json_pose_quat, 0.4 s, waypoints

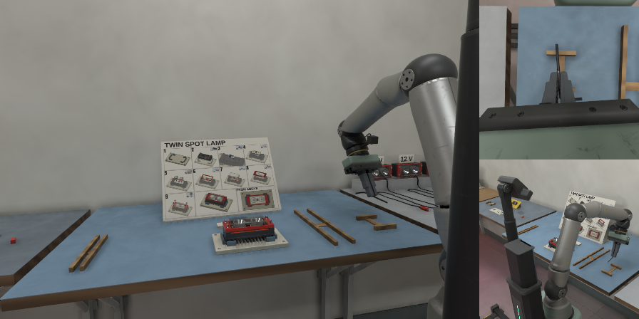R 419 -55 95, -48 -6 -88, -13 99 0, 4. Base. Camera -338 483 318, 98 -16 -13, -16 -99 -3
{"arm": {"position": [0.419, -0.055, 0.095], "rotation": [0.249, 0.063, -0.966, 0.017], "gripper": 0.004}, "base": [0.000, 0.000, 0.000]}

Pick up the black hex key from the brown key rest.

{"arm": {"position": [0.440, 0.021, 0.099], "rotation": [0.086, 0.225, -0.970, 0.020], "gripper": 0.000}, "base": [0.000, -0.001, 0.000]}
